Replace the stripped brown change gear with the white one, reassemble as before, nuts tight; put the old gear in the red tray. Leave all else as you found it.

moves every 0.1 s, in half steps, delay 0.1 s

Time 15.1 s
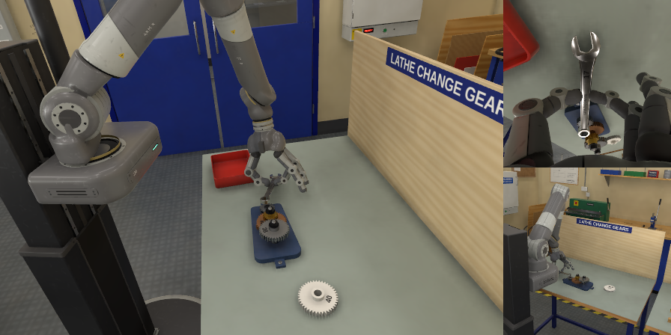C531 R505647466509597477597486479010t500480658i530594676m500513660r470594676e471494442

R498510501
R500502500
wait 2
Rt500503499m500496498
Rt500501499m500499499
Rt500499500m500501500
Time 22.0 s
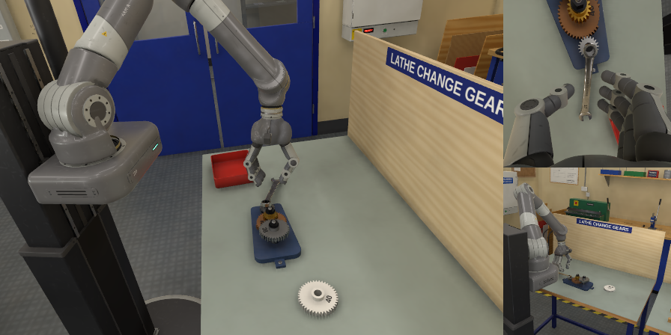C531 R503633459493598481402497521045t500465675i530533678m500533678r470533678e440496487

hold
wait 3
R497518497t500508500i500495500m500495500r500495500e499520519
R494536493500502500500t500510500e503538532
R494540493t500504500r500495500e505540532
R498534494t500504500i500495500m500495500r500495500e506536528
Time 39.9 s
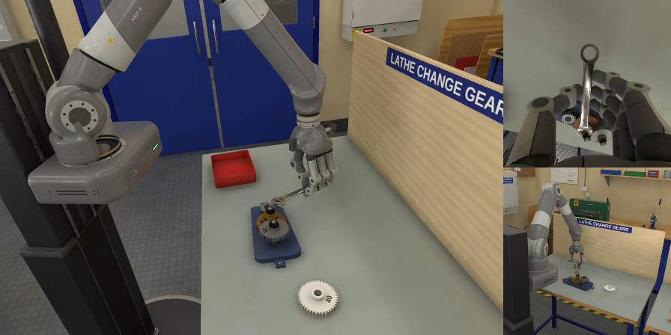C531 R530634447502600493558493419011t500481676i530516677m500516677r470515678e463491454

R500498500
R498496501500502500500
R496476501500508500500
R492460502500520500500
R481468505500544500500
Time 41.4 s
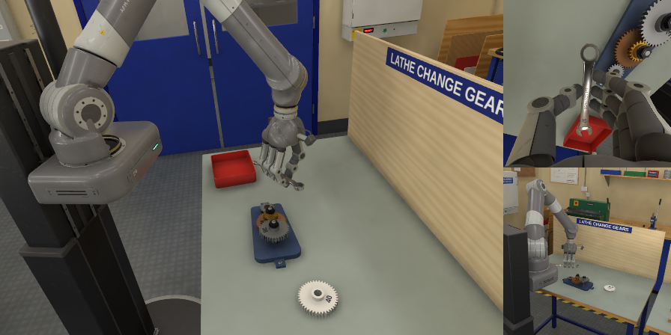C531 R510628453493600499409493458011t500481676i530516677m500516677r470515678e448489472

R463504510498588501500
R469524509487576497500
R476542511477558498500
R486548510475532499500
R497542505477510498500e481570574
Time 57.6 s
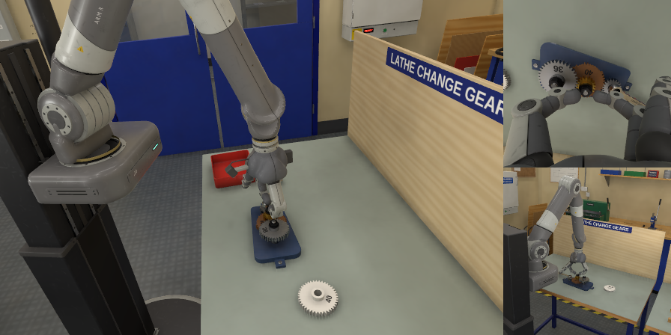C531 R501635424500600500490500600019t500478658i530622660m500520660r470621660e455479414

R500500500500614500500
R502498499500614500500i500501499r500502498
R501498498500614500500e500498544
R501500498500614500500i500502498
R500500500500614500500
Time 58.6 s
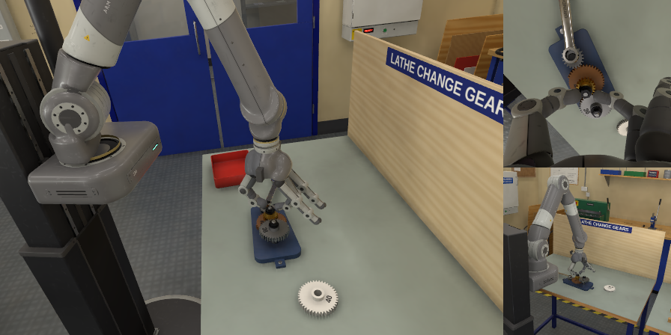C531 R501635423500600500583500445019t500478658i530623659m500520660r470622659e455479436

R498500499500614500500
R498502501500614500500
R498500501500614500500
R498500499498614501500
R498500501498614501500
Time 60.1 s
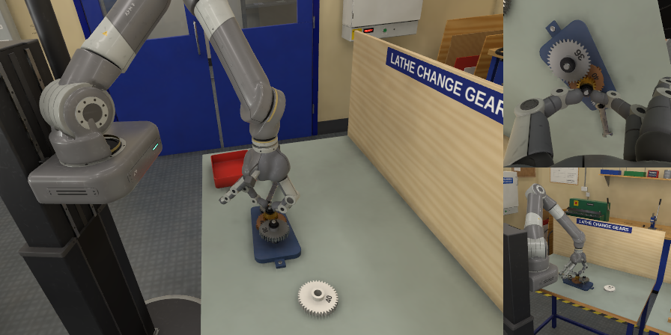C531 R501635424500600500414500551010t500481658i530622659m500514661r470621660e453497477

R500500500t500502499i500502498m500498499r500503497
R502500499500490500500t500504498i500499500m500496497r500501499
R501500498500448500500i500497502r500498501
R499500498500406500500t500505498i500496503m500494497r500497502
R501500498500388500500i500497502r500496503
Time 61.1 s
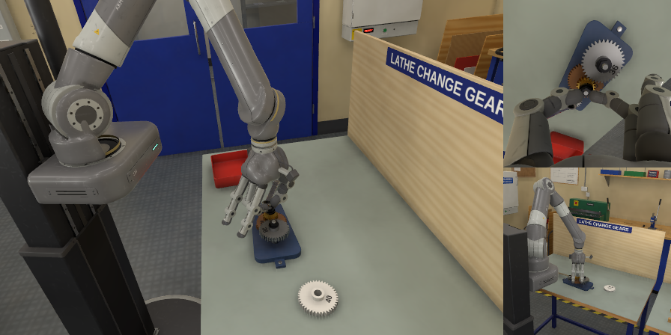C531 R500635423500600500435500424009t500481658i530605672m500514660r470610668e454484455

R504500499500386500500r500493504
R504500501500384500500i500504497r500493504
R504502501501386502500r500493504
R505502503501386502500
R505500503500384500500
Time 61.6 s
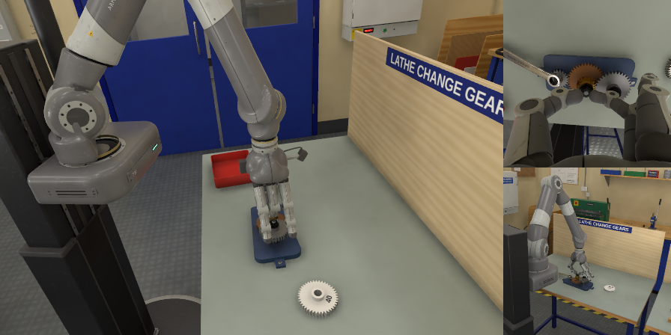C531 R501635423500600500540500408009t500481658i530602674m500514661r470601674e455480441

R503500503502386499500
R503502503501386502500
R501502504501384502500
R501502504500386500500
R501502504500386500500
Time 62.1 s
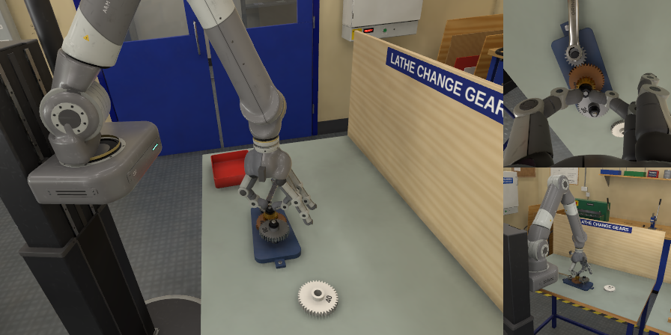C531 R501635424500600500600500496009t500481658i530602674m500513661r470599675e455478429

R499502504500386500500
R499502502501386502500
R499502502501386502500
R499502502500386500500
R498502501500386500500
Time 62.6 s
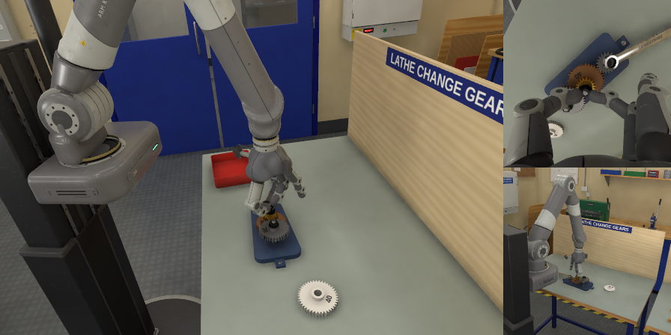C531 R501635424500600500547500588009t500480659i530602674m500513661r470599675e455478418

R498502501500384500500
R500502500501384502500
R499502498501386502500e501506465
R499502498500386500500
R500502500500394500500t500504498i500505497m500494497r500499500
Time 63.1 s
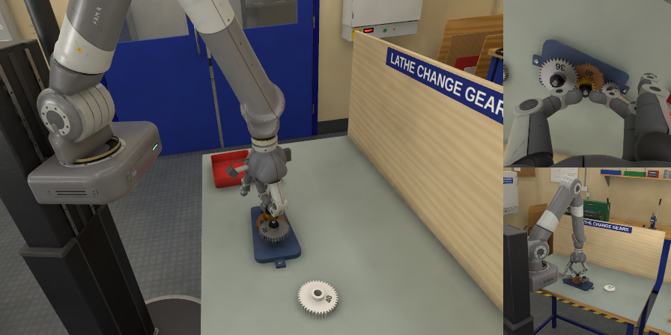C531 R500634424500600500441500581009t500481659i530602674m500513661r470599675e454479408

R502502499500434500500t500501499i500502499m500498499
Rt500499500i500501500m500501500r500501500
Rt500497500m500502500r500501500
Rt500495500m500503500
Rt500494500i500499501m500504500
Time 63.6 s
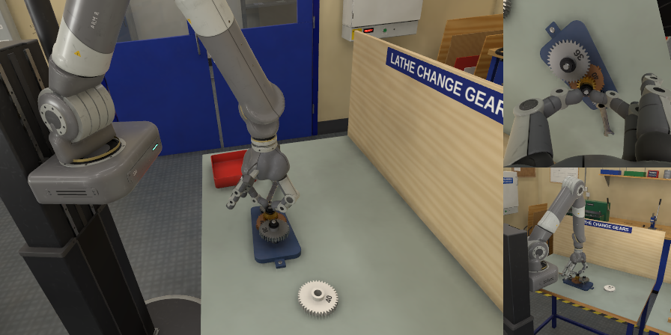C531 R501635424501600500414501550012t500480658i530602674m500515661r470600675e454480405

Rt500498500i500511493m500506500r500512493
Ri500512492r500518488
Rt500502500i500517488m500503500r500518488
Ri500511491r500514489
R500500500500508500500i500506495r500509492
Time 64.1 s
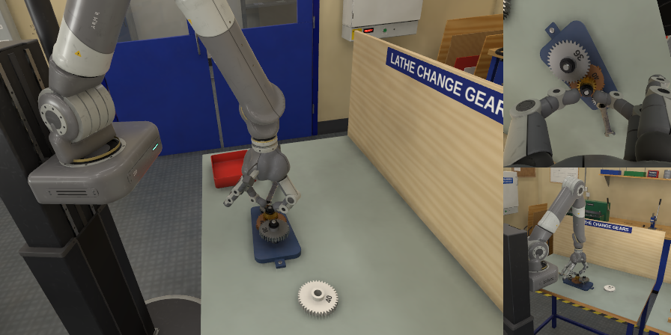C531 R501635424501600500414500551020t500477658i530615665m500521661r470617664e454480405

R500500500500550500500i500505496m500499500r500505495
R501500502500594500500i500504497r500503497
R501500502500612500500i500505496r500503497
R501500502500614500500i500505495r500503497
R502500499500614500500i500505496r500503497
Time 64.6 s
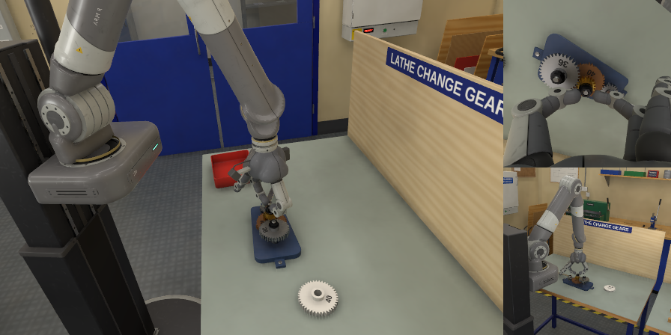C531 R501635424500600500469500595019t500478658i530620661m500520661r470617663e454479413

R502498499500614500500i500504496
R502498499502614499500r500505496
R502500499502616499500i500505496
R501500498500614500500
R501500498500614500500r500505496
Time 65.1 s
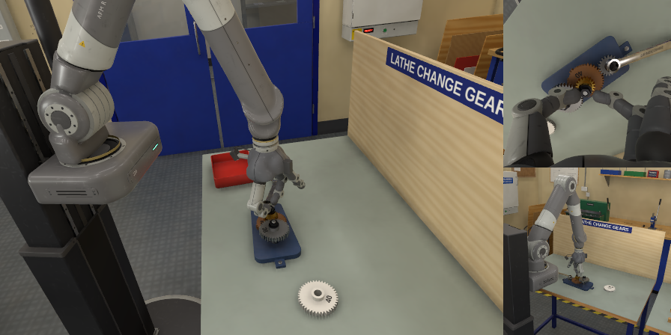C531 R501635424500600500572500569019t500478658i530623659m500520661r470619662e455478423

R500500500500614500500i500501499r500505496
R499500498500614500500e502502545
R499500498500614500500
R499500498500614500500r500502498
R498500499500614500500
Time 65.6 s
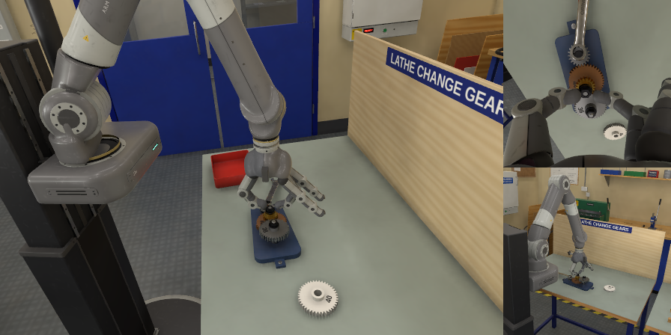C531 R501635424500600500594500465019t500478658i530625657m500520661r470623659e455479434

R498500499500614500500
R498500499500612500500
R498500501500614500500
R498500501500614500500
R498500501500614500500
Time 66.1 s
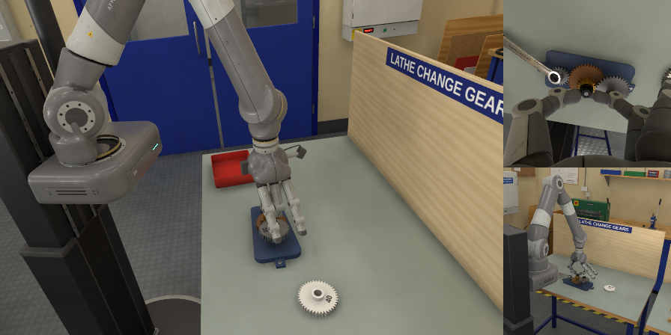C531 R501635423500600500509500400019t500478658i530625657m500520661r470623659e455481446

R498502501500614500500
R498502501500614500500
R498500501498612501500
R499500502498614501500
R499500502500614500500
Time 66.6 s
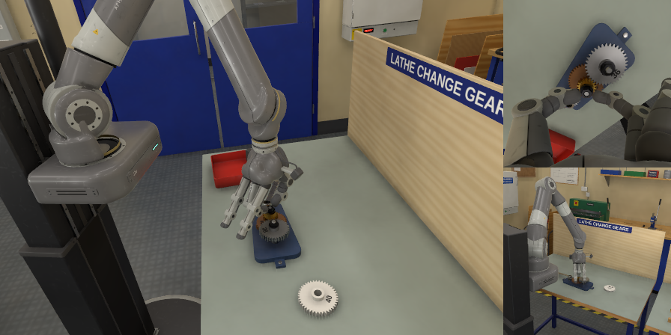C531 R500635423500600500414500448019t500478658i530625657m500520661r470623659e454487462

R498500501500614500500t500504500m500495500r500502498
R500500500500614500500t500505500
R501500502500604500500m500494499
R501500502500564500500t500500499m500494499
Rt500499499m500495499
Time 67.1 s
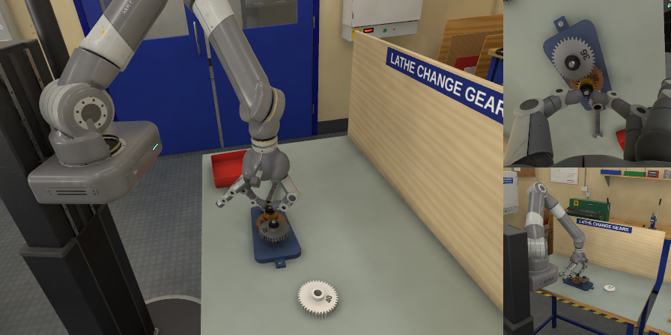C531 R501634424500600500412500548010t500481659i530625657m500515660r470622660e453496476

R498502499500502500500t500500499m500499500
Rt500502498i500498502m500497498r500502498
R500500500500490500500t500505498i500494505m500495497r500498501
R499500498500448500500i500493506m500493496r500494505
R499500498500406500500i500493506r500492506
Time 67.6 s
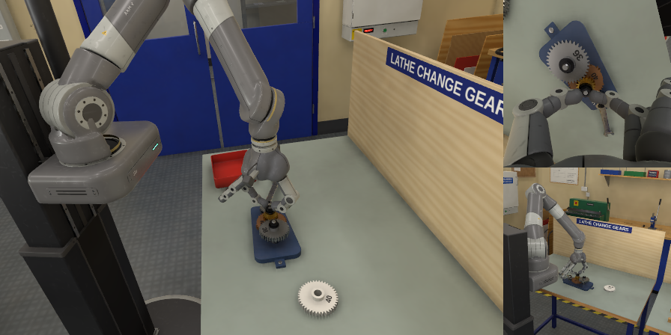C531 R500635424500600500410500544010t500480658i530622660m500513660r470619662e453494474

R501500498500388500500t500506497i500492506m500492496r500494505
R501500498500384500500i500492506r500495503
R501500498500384500500t500505498i500492506r500498501
R503500497500386500500i500492505r500498501
R504500499500386500500i500493505r500494503
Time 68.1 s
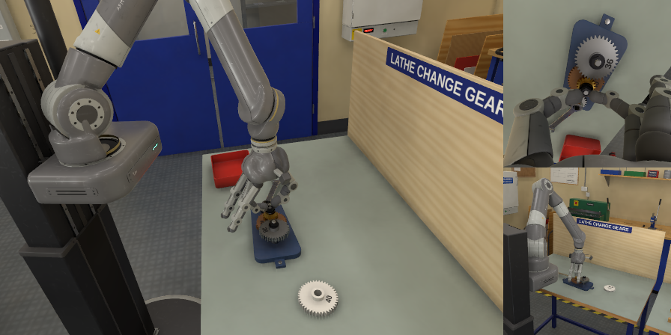C531 R500635423500600500419500441009t500481658i530611668m500514660r470609669e454485457

R504500499500384500500i500496503r500494504
R504500499500384500500i500496502r500494504
R504500501500386500500i500501499r500494503
R504500501500386500500r500498501
R505500503500386500500
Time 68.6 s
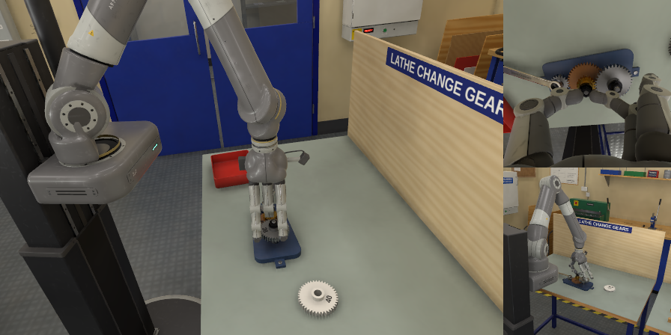C531 R500634423500600500518500402009t500481658i530602674m500514660r470600674e454480443

R505500503500386500500r500499500
R505500503501386502500
R503502503501384502500
R501502504500384500500r500497501
R501502504500386500500r500496501
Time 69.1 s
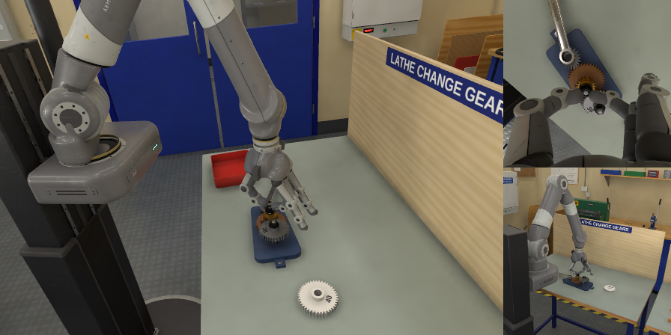C531 R501634423500600500597500474009t500481658i530602674m500513660r470599675e455478431

R501502504501386502500
R501502504501386502500
R499502502500386500500
R499502502500386500500
R499502502501384502500e499502467
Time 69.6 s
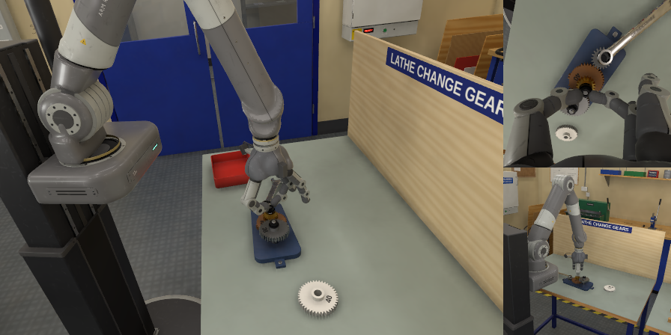C531 R501634424501600500566500576009t500480658i530602674m500513660r470595676e454478420

R498502501501384502500
R498502501500386500500
R500502500500386500500
R500502500501386502500
R500502500501384502500
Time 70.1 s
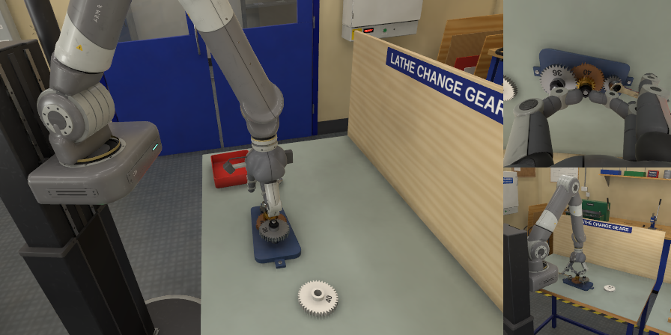C531 R500634424500600500460500592009t500480658i530602674m500513660r470595676e454479410

R500502500500394500500t500504498i500504497m500494497
R500502500500436500500t500501499i500502499m500498499
R502502499500478500500t500499500i500501500m500501500
Rt500497500m500502500
Rt500495500m500503500
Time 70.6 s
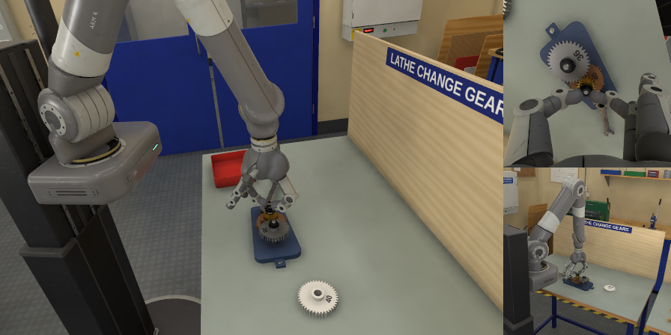C531 R500634424501600500413501550010t500481658i530602674m500514660r470595676e454480405

Rt500495500i500499500m500504500
Rt500498500i500504498m500505500r500505498
R498500501i500510493r500513494
Rt500501500i500515490r500517491
Ri500512491r500516490
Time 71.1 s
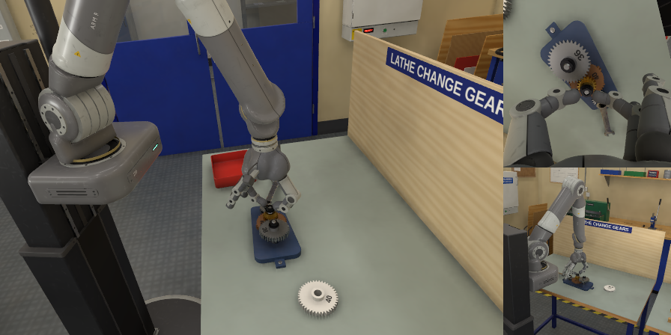C531 R500634424501600500414501551020t500477658i530608670m500520660r470603672e454480405

R500500500501508502500i500512491r500516489
R500500500501550502500r500513490
R500500500500594500500i500509492r500509493
R501500502500612500500i500505496r500505496
R501500502500616500500i500504496
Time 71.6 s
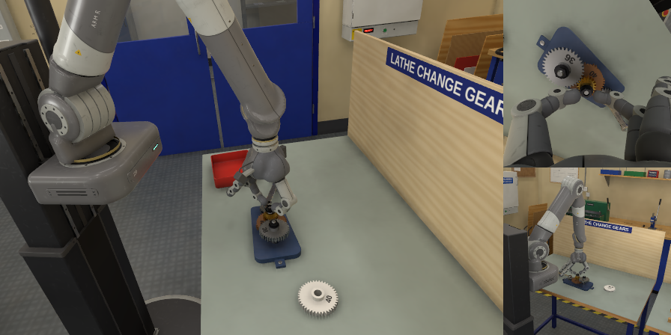C531 R501634424500600500448500585020t500477658i530621660m500520660r470623659e454479410

R502500499500616500500i500504496
R502500499500614500500i500502498e502494545
R502500499500614500500
R502498499500614500500
R502500499500614500500
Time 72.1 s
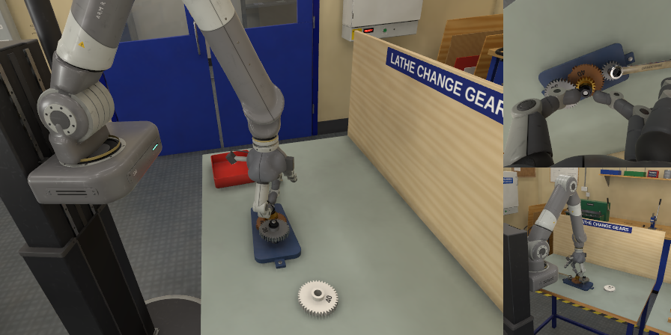C531 R501634424500600500555500584020t500477658i530624657m500520660r470625657e454478421

R499500498500614500500
R499500498500614500500
R499500498500614500500
R499500498500614500500
R499500498500614500500
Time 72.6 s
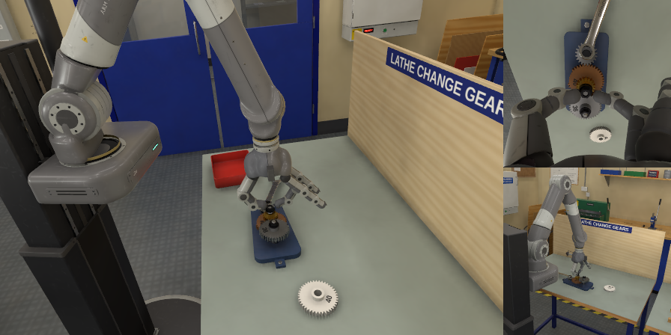C531 R501634424500600500599500487020t500477658i530624657m500520660r470625657e455478432

R500500500500614500500
R498500501500614500500
R498500499500614500500
R498500499500614500500
R498500501500612500500
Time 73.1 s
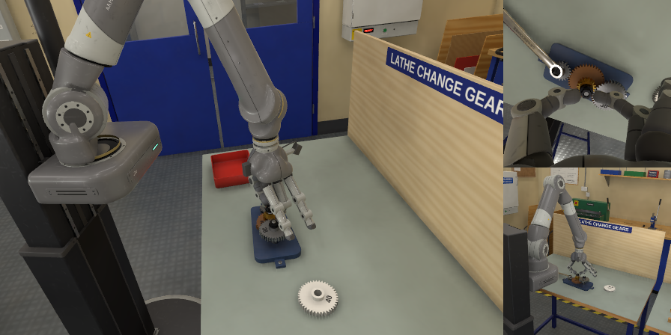C531 R501634423500600500531500405020t500477658i530624657m500520660r470625657e454480443

R498500501500612500500
R496500501500614500500
R498500501500614500500e499522563
R498502501498614501500
R499502502498614501500
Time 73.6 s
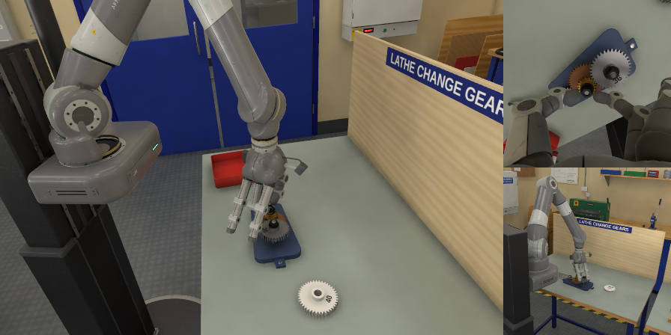C531 R500634423500600500428500431020t500477658i530624657m500520660r470625657e454486459

R499500502500614500500
R500500500500614500500t500504500m500496500
R500500500500614500500t500505500m500495500
R501500502500606500500t500505500m500495500
R501500502500564500500t500504500m500495500
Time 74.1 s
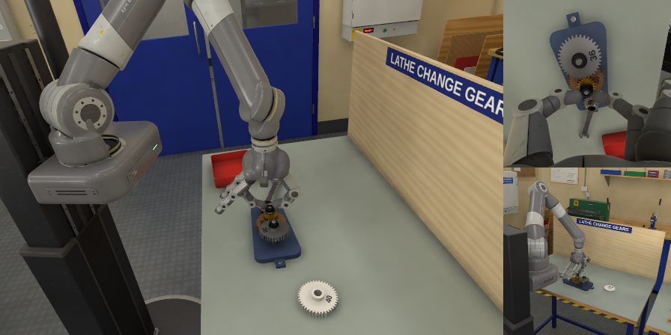C531 R500634424500600500406500534013t500480658i530624657m500517660r470625657e453496476

R500500500500520500500t500499500m500495500
Rt500498499m500495500
Rt500501499m500498499
R499502498500490500500t500503498i500497503m500496497r500498502
R499502498500450500500i500493506r500495504
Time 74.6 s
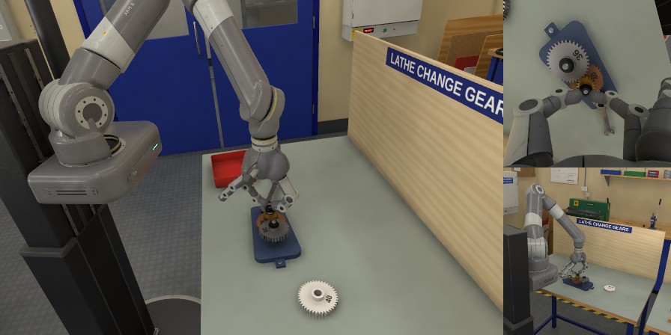C531 R500634424500600500414500550010t500480658i530624657m500513660r470625657e453496477

R499500496500406500500t500505498i500493506m500494497r500493506
R499500496500386500500i500492506m500493497r500492506
R501500498500384500500t500505498i500492506r500492506
R501500498500386500500t500506498i500492506m500492496r500492506
R503500497500386500500i500492505r500492505
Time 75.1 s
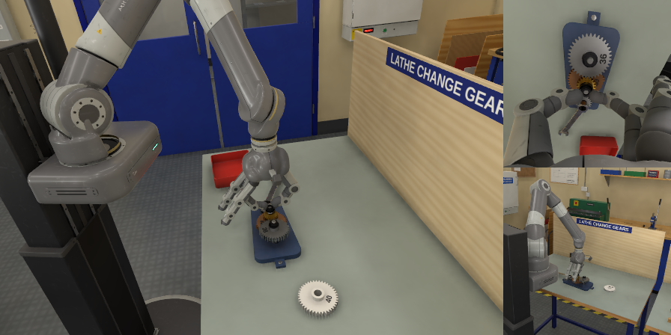C531 R500634424500600500408500460009t500481658i530614666m500514660r470615665e454486462

R503500497500384500500i500492505r500492505
R504500499500386500500t500505497i500493504r500492505
R504502499500386500500i500492505r500492505
R506502498500384500500i500493504r500492505
R506500500500384500500
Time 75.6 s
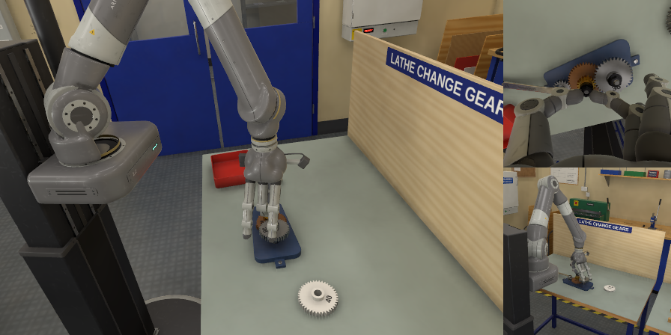C531 R500634423500600500496500400009t500481658i530603673m500514660r470603673e454481446

R507500502500386500500
R505502503501386502500
R503502503501384502500i500498501m500491496r500500499
R503500503500386500500
R503500503502386499500
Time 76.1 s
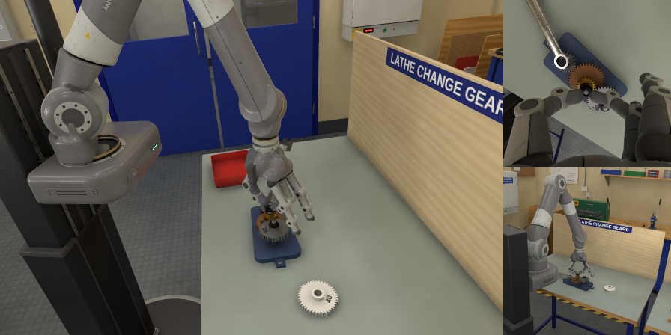C531 R501634423500600499589500454009t500481658i530599675m500514660r470598675e454478434

R501502504501384502500r500496501
R501502504501384502500
R501502504500386500500
R499502502500386500500
R499502502500386500500
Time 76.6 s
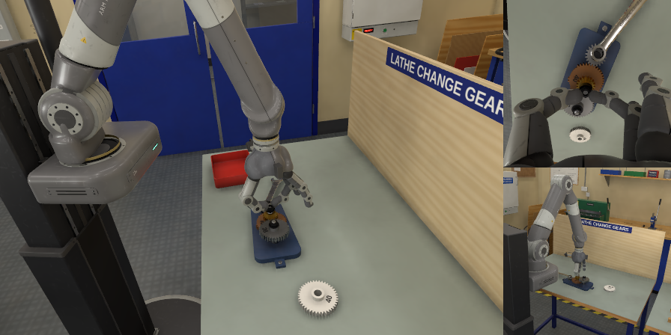C531 R501634424501600500580500560009t500480658i530598675m500513660r470595676e454478423

R499502502501386502500
R498502501501384502500
R498502501500384500500
R500502500500386500500
R500502500501394502500
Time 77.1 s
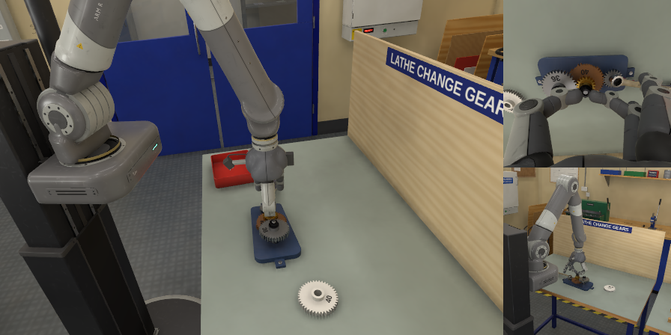C531 R501634424501600500481500598009t500480658i530598675m500513660r470594676e454478412

R500502500501436502500
R500502500500478500500
hold
hold
R500482500501504502500
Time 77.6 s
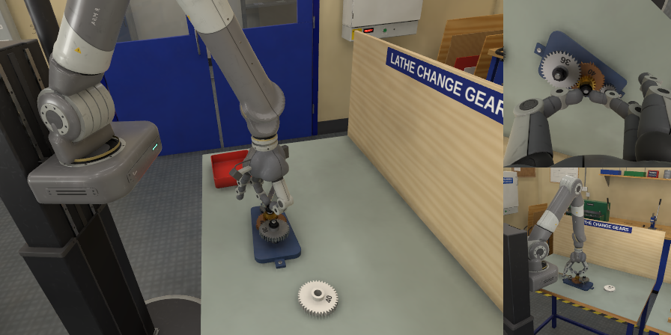C531 R501634424501600500443500582009t500481658i530598675m500513660r470594676e454479408

R504464501501506502500
R523470502502518501500
R545486504505534503500
R569500504507550504500
R583510506509560504500e548534499
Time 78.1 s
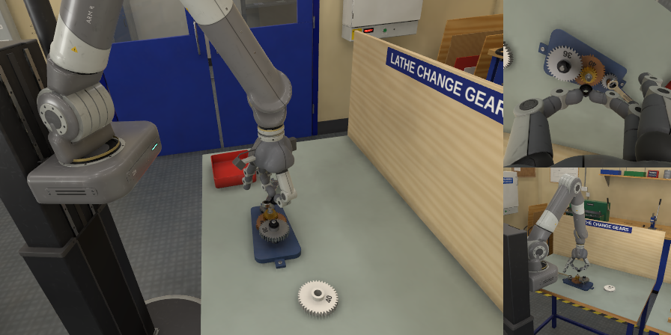C531 R508628425499600503461497592009t500481658i530598675m500513660r470594676e454480407

R585520508509562502500
R577532508508556500500
R555552504506540498500
R529568500504522499500
R510572499
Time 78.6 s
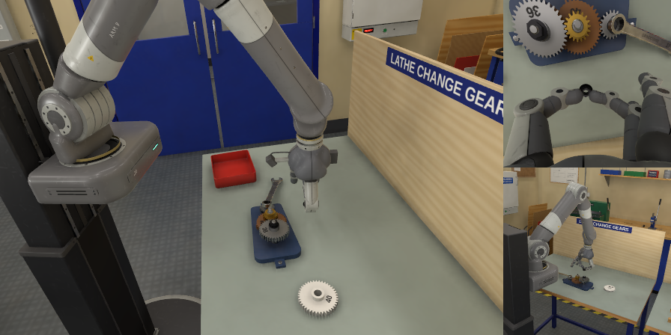C531 R527638427500599510508490599009t500481658i530598675m500513660r470594676e469492407

R502568499
R498552501
R498534501
R498516499
hold
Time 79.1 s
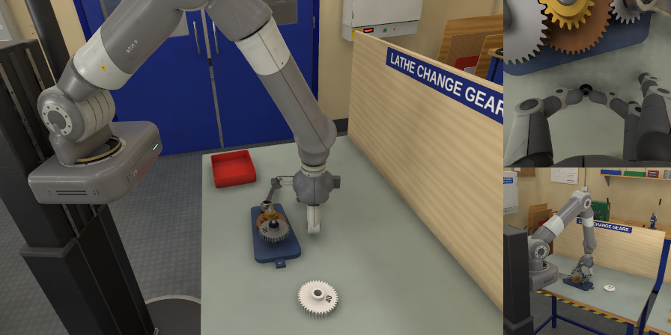C531 R528652427501599511510489599009t500481658i530598675m500513661r470594676e476500407

hold
R500500500
Rt500505498i500499500m500494497
Rt500502499m500498499
Rt500499500i500501500m500501500
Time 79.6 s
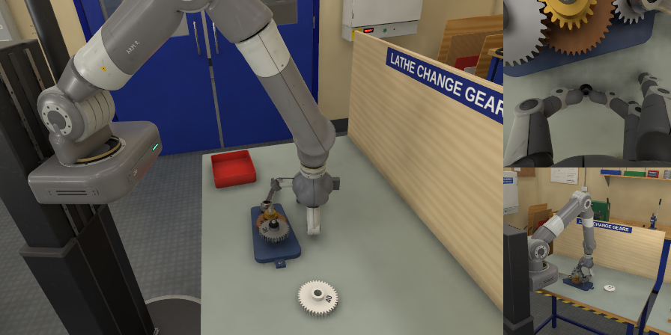C531 R528652427501599511510489599009t500481658i530597676m500514661r470594676e476500407

Rt500497500i500501500m500502500
Rt500496500m500504500
Rt500493500i500507496m500509500r500509496
Rt500496500i500514491r500519490
Ri500520487
